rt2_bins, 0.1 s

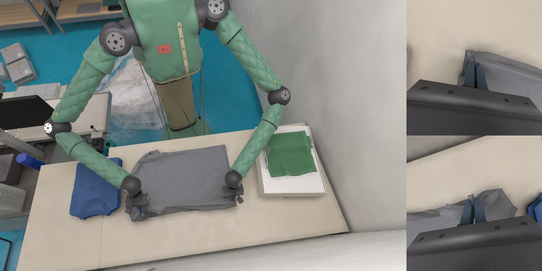R 743 -435 149, 42 -12 -90, -27 -96 0, 5. L 849 49 73, 29 -6 -96, -23 -97 0, 2. Base. Camera 1015 -157 1313, -44 14 -89, 36 93 -3

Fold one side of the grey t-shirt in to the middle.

0 127 128 128 128 128 128 245 127 128 128 128 128 128 255 128 128 128
